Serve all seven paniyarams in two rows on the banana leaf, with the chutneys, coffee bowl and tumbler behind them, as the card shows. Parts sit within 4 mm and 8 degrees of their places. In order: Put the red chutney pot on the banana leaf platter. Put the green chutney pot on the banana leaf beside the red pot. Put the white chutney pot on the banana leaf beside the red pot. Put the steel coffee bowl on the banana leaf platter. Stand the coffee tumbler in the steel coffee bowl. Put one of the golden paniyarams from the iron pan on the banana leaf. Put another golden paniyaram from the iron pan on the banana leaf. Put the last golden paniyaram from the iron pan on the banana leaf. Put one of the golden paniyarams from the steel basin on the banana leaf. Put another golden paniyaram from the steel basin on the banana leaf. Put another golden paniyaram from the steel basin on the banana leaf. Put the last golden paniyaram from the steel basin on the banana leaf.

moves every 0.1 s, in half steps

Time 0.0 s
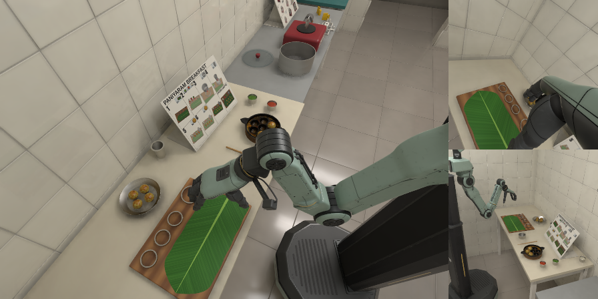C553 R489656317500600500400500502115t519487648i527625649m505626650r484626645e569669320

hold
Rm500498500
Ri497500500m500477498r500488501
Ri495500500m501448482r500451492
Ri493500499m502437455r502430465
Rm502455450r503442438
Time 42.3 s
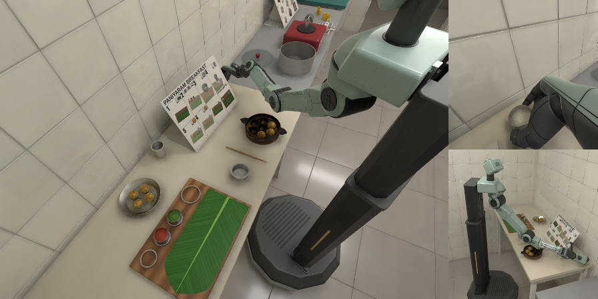C553 R477731551429568482476500597032t519521649i519592650m508553589r486548580e556682452

Rt500499500i500498500
Rt501503499i501494499m500500498r500500498
Rt501509498i502490498m500500496r500500496
Rt501512498i502489498
Rt500514498i501487498m500500496r500500496
Rt501513498m500500496r500500497
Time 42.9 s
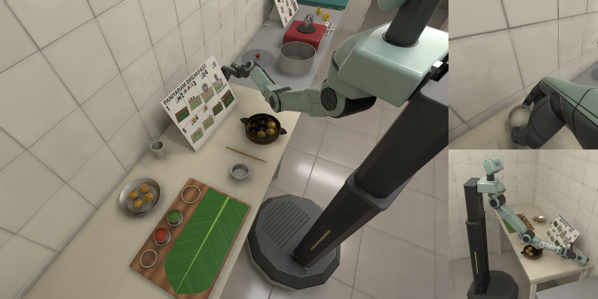C553 R477731551429568482476500597029t519523648i520589650m508553585r486548575e556682452

Rm500500496r500501497
Rm500500496r500501497
hold
Rm500500496r500501497
R500494500
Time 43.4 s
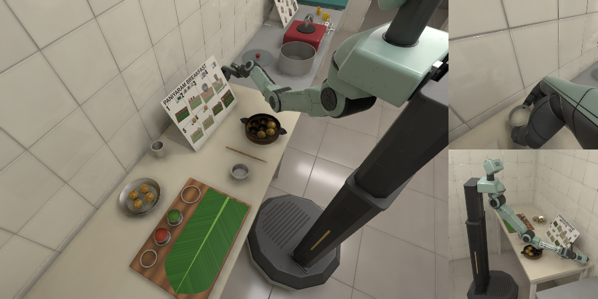C553 R477731551429568482476500597028t519523648i519589650m508553580r486549571e556682452

R500482498m500501497r500501497
R496466502502498500500
R492452510502494500500
R485434516500492500500
R481420517498490498500
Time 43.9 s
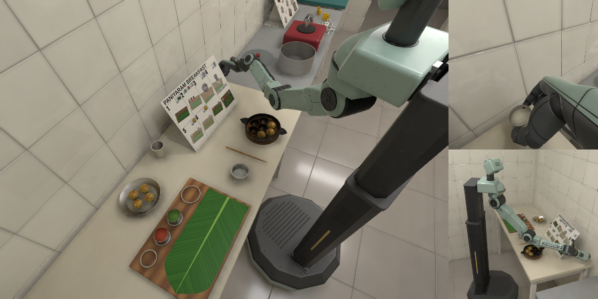C553 R475720553429568480473500596029t519523648i519589650m508554576r486551568e555679454

R475406517500488500500
R474396513500486500500
R472394503500482500500
R470394495500482500500
R468396485500482500500
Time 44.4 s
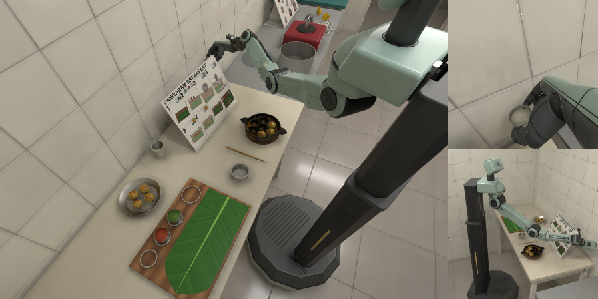C553 R469695555433568472461500592029t519523648i519589650m508554576r486551568e550664464

R467398473500480500500
R465406459500478500500
R466414445500476500500
R466426429500476500500
R467438417498478500500
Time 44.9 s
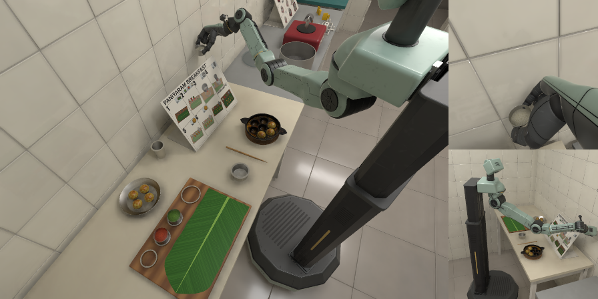C553 R460669543440569459443500582029t519523648i519589650m508554576r486551568e545656466

R469454409498480500500
R471464403498478502500
R473474399498480502500
R473480397498482500500
R476490395498482500500
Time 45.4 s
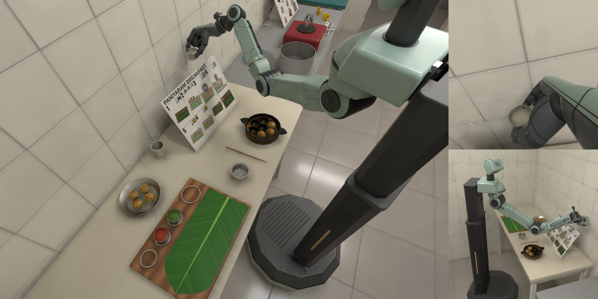C553 R452658514449569448429500570029t519523648i519589650m508554576r486551568e539665458

R476496393498482500500
R476500391498482500500
R478502393498484500500
R480506393498486500500
R480510391498486500500
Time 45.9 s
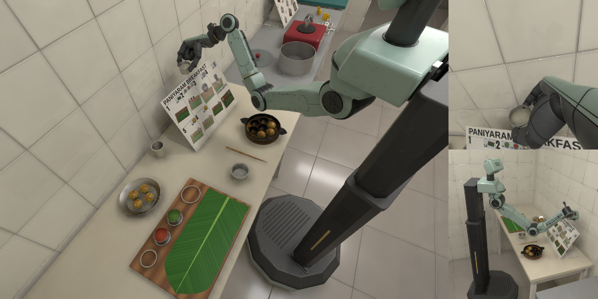C553 R446658484457569442419500559029t519523648i519589650m508554576r486551568e535676447

R480514391498486500500
R482516391498486500500
R482518393498486502500
R482520393498488500500
R484520393498488500500
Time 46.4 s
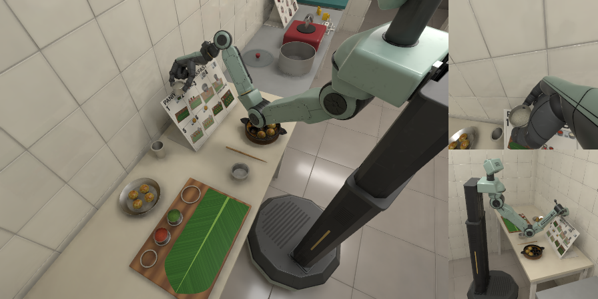C553 R442661457463569437414500550029t519523648i519589650m508554576r486551568e531687433

R484520395498488500500
R484522395500490500500
R484524395500490500500
R484524395498488500500
R484526395498490500500
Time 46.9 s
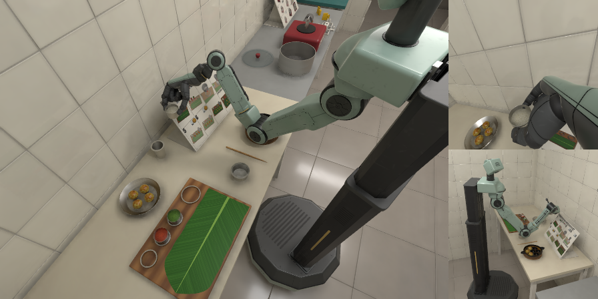C553 R438668424471569433409500540029t519523648i519589650m508554576r486551568e530695417

R486526395500490500500
R486526395500490500500
R485528397500490500500
R485530397498490500500
R485530397498490502500
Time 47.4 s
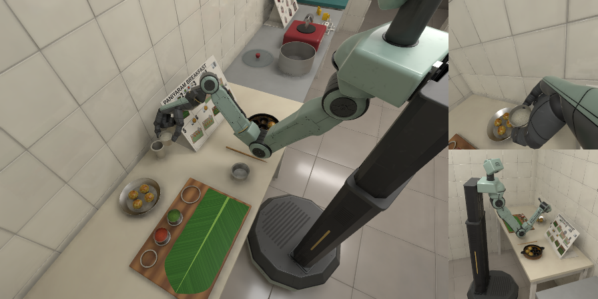C553 R434676395477569431405500532029t519523648i519589650m508554576r486551568e531701402

R485532397500492500500
R485532397500492500500
R483532397500490502500
R485534399500490500500
R485534399498490500500
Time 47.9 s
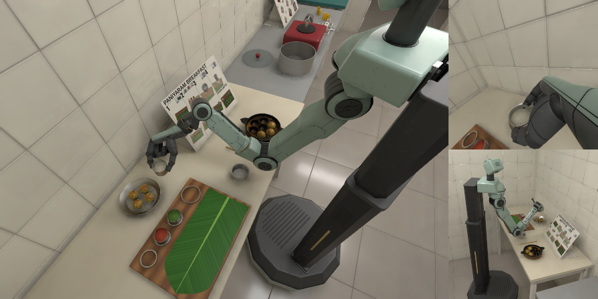C553 R430686366483569429403500523029t519523648i519589650m508554576r486551568e534705389

R485534399498490500500
R483538399500490500500
R483538399500490502500
R483540401500490502500
R483542403500488500500
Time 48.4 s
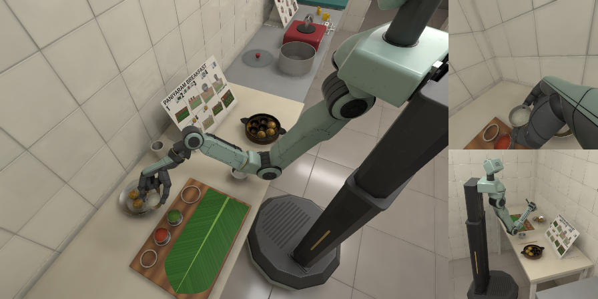C553 R426696337491569428401500513029t519523648i519589650m508554576r486551568e535706379

R483542403498488500500
R481544403498486502500
R479548405500484502500
R479554411500482500500
R479558417500478500500
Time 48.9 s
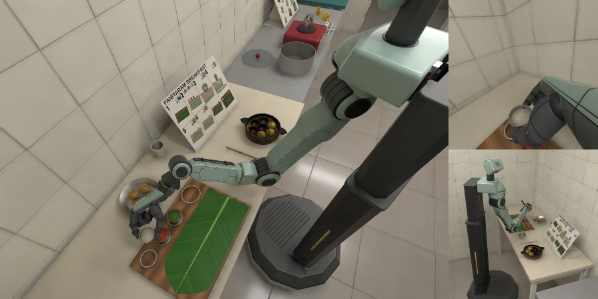C553 R422710311503569427400501497029t519523648i519589650m508554576r486551568e530703371

R478556433500476502500
R481548457498476502500
R489536480498480500500
R492522496500488500500
R496512502500494502500
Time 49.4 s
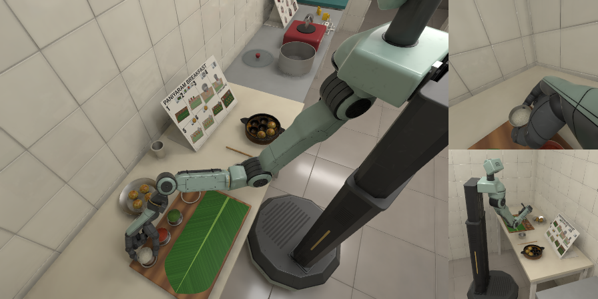C553 R419722299517568429403501477029t519523648i519589650m508554576r486551568e521697367

hold
hold
hold
hold
R500508500
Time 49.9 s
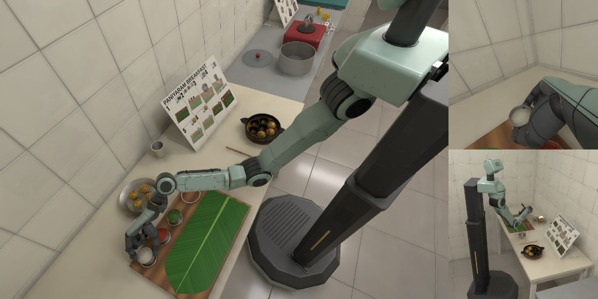C553 R419723299517568429403500476029t519523648i519589650m508554576r486551568e521697368

R500516500
R500518500
R500516502
R500512502
R500508500t501509499i502490499r500501500
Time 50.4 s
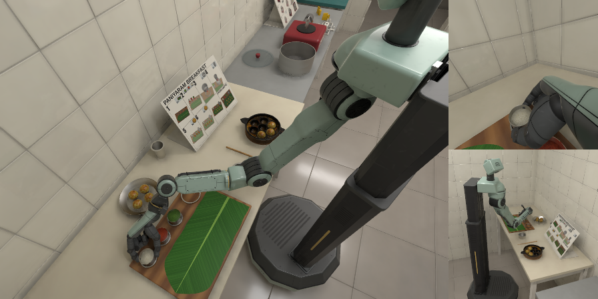C553 R418727300517568429403500476029t519523648i519589650m508554576r486551568e521697368

Rt500503500i500497500
Rt499500500i500501500r500499500
Rt500499500r500499500
Ri500501500
Rt500499500i500501500
Rt500497500i500503500
Rt500493500i500506500m500499504r500499503
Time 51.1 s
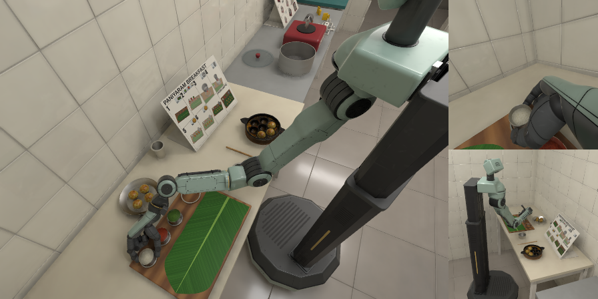C553 R418727300517568429403500476033t519520648i519592650m508554576r486550568e521697368

Rt500493500i500507500m500499508r500499506
Rm500498509r500499506
Rm500500507r500499507
Rm500500505r500499506
hold
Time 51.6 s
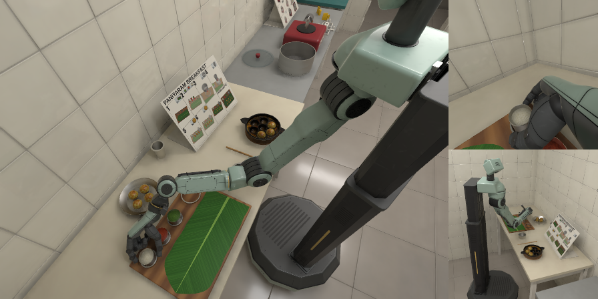C553 R418727299517568429403500476042t519514648i519599650m508552587r486548577e521697368

Rm500500502r500500502
hold
hold
R500490506
R498478512t500499500i500502500
R495466518t500495500i500505500
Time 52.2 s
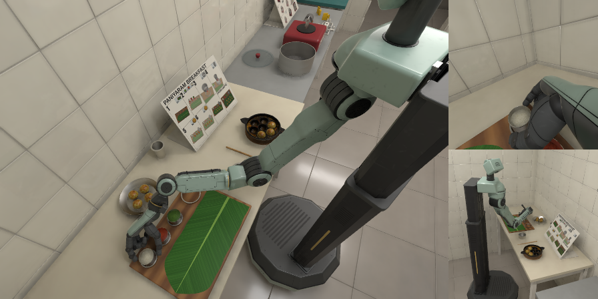C553 R418726300517568429403500476043t519513648i519599650m508552589r486548579e521697368

R493456526500504500500t500492500i500508500
R493456544502516498500t500489500i500510500
R496462564502526500500t500489500i500511500
R505470584502528500500t500492500
R513476598502528500500t500495500
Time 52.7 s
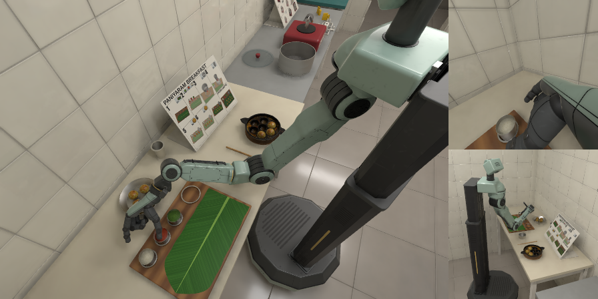C553 R416715313507569428400500490063t519500649i519613650m508552589r486548579e526701373

R518484605502528500500t500498500
R524488605502526500500
R529490603502522498500
R531492603504520498500
R535494603504520498500
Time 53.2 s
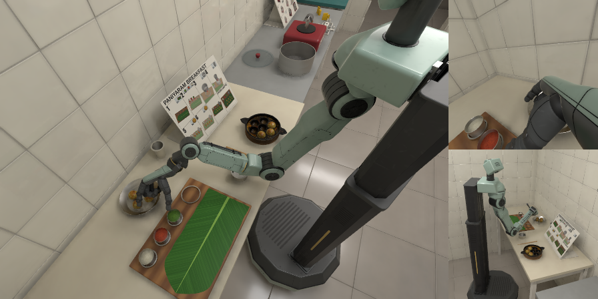C553 R422711345488571431402500518067t519497649i519615650m508552589r486548579e539708381

R537494603504522498500
R541496601502520498500
R543496599502520500500
R545496598504520498500
R547498598504520498500
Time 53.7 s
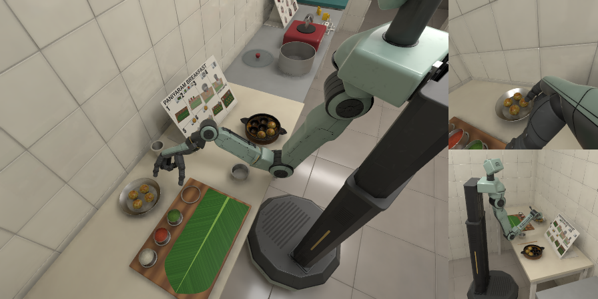C553 R433709373474573436407500537067t519497649i519615650m508552589r486548579e551712386

R549498596504518498500
R551498596504518498500
R553498594502520498500
R557500594502520498500
R559500592504520496500
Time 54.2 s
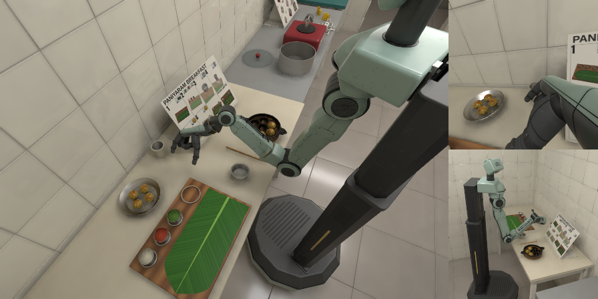C553 R447708400463574444416500554067t519497649i519615650m508552589r486548579e561715388

R561500590504518496500
R561500588502518498500
R563500586502520498500
R565502586504520496500
R569502584504520496500
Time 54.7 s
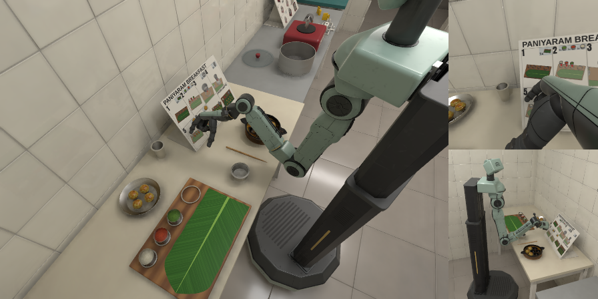C553 R464708425455576453428500569067t519497649i519615650m508552589r486548579e569716388

R569500582502520496500
R571502580502520496500
R573502581502520496500
R573502579504522496500
R575502577504522496500
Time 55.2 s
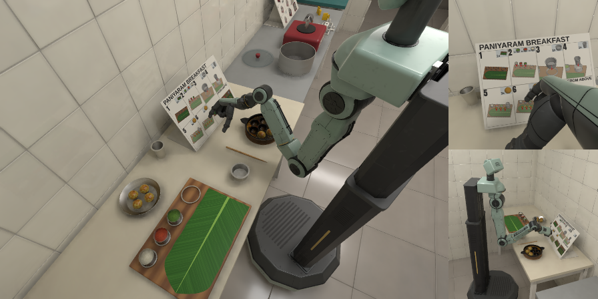C553 R483708448448578465443500582067t519497649i519615650m508552589r486548579e574716388

R578502575502522496500
R580502573502522496500
R580504573502524496500
R582504571502524494500
R584504569502524494500
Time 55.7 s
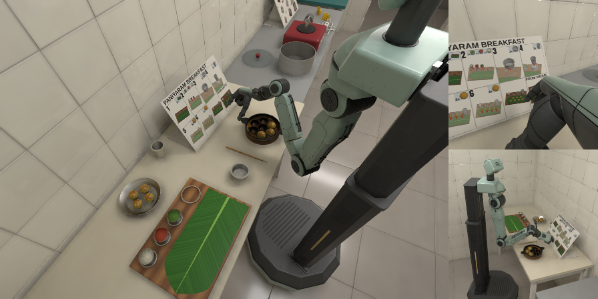C553 R503709466444579476460500592067t519497649i519615650m508552589r486548579e576716389

R586504567502526496500
R586506565502526496500
R588506563502528494500
R588506563500530494500
R586508559500532496500
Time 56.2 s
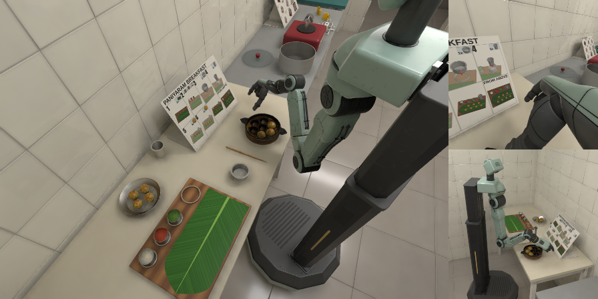C553 R529710487443582493487500599067t519497649i519615650m508552589r486548579e578716392

R580510553500532496500
R565512542502530496500
R545510530502524496500
R525510517500518498500
R514508510500512498500
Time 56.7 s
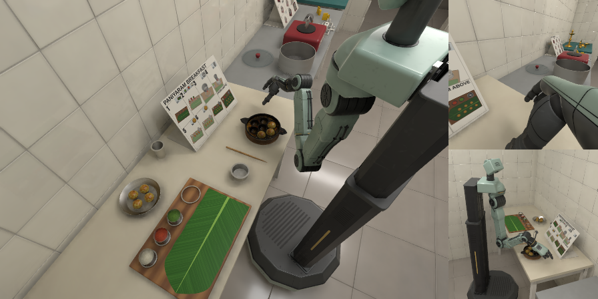C553 R544713498444583507512500599067t519497649i519615650m508552589r486548579e580716392

R506504504500506498500
hold
hold
hold
B500500495
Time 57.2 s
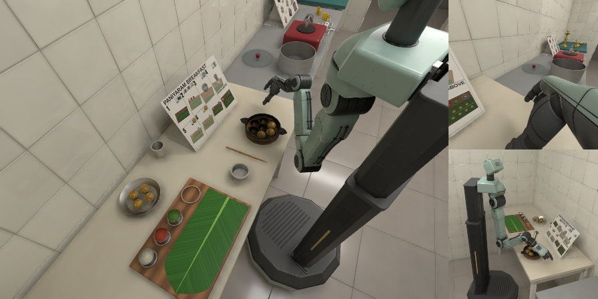C553 R545713498445583508515500599067t519497649i519615650m508552589r486548579e580716392

B500500486
B500500475
R502500500 B500500465
B500500457
R502500500 B500500450
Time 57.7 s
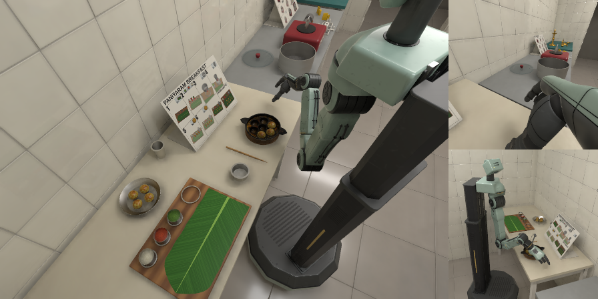C553 R562713503446583515527500596067t519497649i519615650m508552589r486548579e582716393

B500500445
B500500441
R502500500500502500500 B500500439
B500500438
B500500438
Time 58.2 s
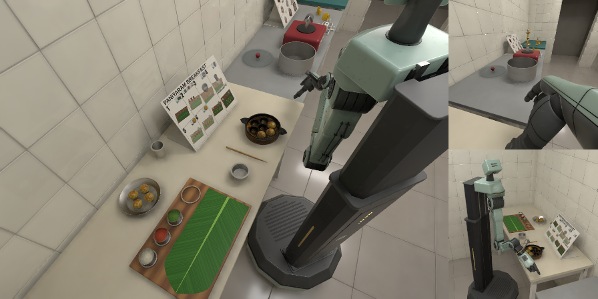C553 R595713507452583527549500587067t519497649i519615650m508552589r486548579e589716395

B500500441
B500500445
B500500451
B500500458
R498500502 B500500467
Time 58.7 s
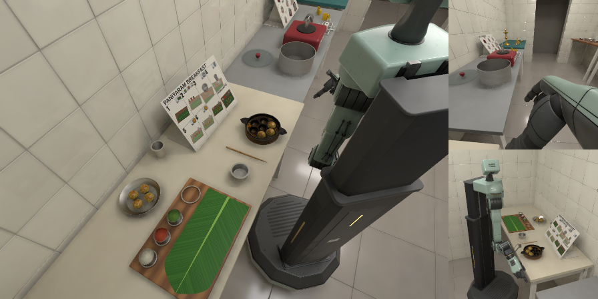C553 R622713504458583536565500576067t519497649i519615650m508552589r486548579e595716395

B500500476
R498500500 B500500486
R496500500500498500500 B499500495
B494500500
B485500501
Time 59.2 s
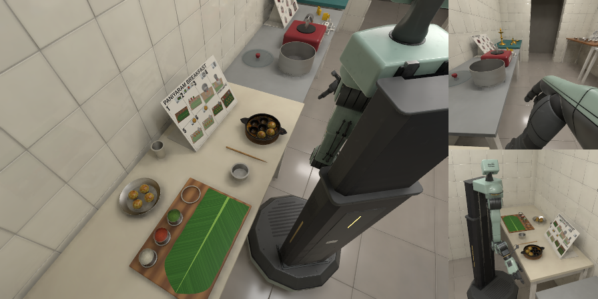C553 R627714501459583537567500575067t519497649i519615650m508552589r486548579e597716394

B475500500
B466500500
B459500500
B453500500
B447500500
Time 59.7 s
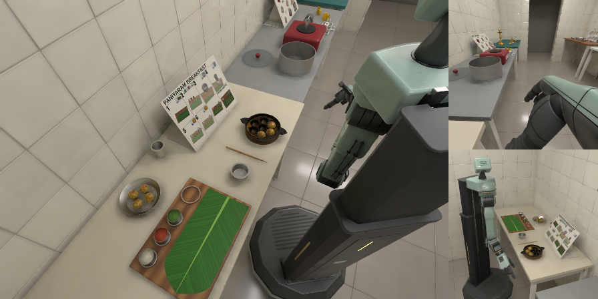C553 R630713480459583537567500574067t519497649i519615650m508552589r486548579e600716374

B443500500
B441500499
B440500499
B442500499
B444500500
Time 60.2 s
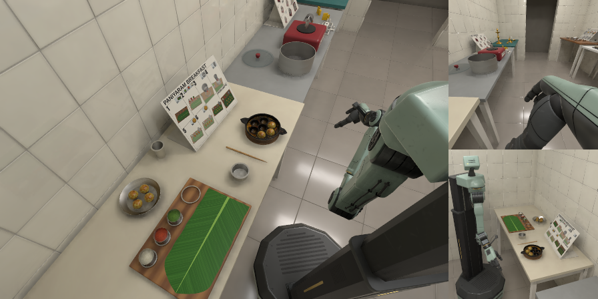C553 R634713447459583537567500574067t519497649i519615650m508552589r486548579e604716342

B448500500
B454500500
B461500499
B468500499
B477500500
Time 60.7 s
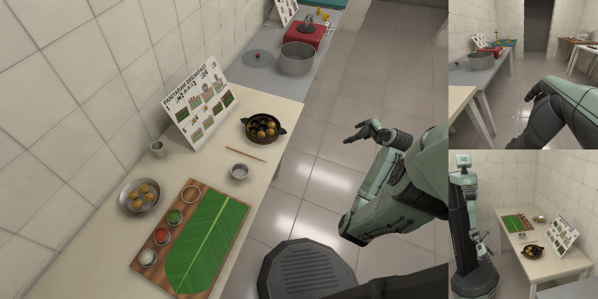C553 R637713425459583538567500574067t519497649i519615650m508552589r486548579e607716318

B487500500
B495500501
R500502504 B499500505
B501500512
B501500519
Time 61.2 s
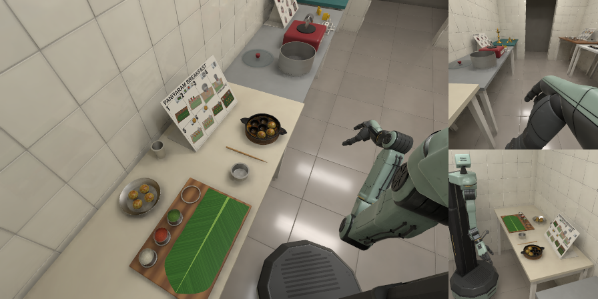C553 R634713424458583536565500576067t519497649i519615650m508552589r486548579e607716315

B500500526
R498500500 B500500532
B500500538
B500500544
B500500550
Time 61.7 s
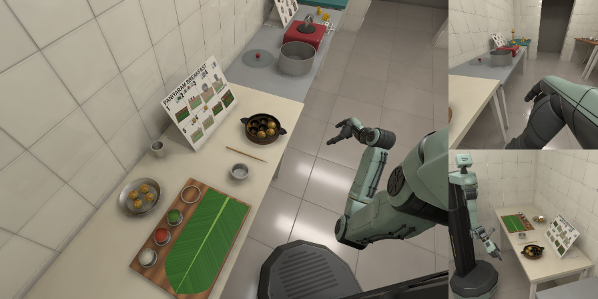C553 R614713427453583530554500584067t519497649i519615650m508552589r486548579e603716315

R498500500 B500500554
B500500558
B500500561
B500500564
B500500565
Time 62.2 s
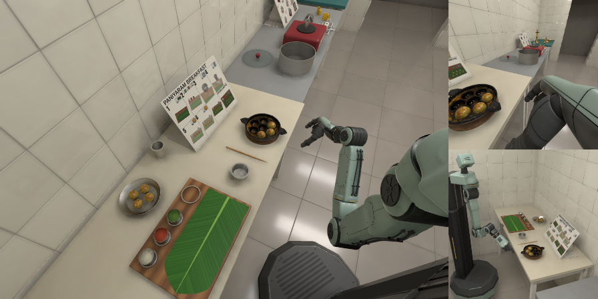C553 R581713425447583518533500595067t519497649i519615650m508552589r486548579e596716314

B500500567
B500500567
B500500566
B500500564
B500500563
